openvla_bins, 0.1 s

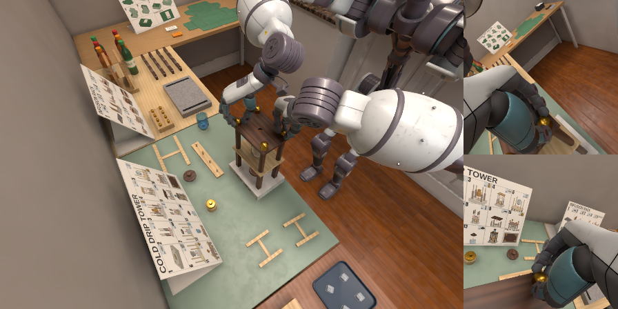R 22 -117 736, 4 57 82, -100 -5 8, 15, tips 20 40 153, 34 73 154, 9 77 154. L 167 -73 694, 2 57 82, 26 79 -55, 13, tips 24 -42 152, 33 -78 154, 9 -73 153. Base. Camera 861, -4 -58 -82

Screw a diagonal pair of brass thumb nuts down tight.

128 128 128 129 144 151 0 128 128 128 128 128 128 128 128 128 128 128 128 128 128 128 1 128 128 128 128 128 128 128 128 128 128 128 128
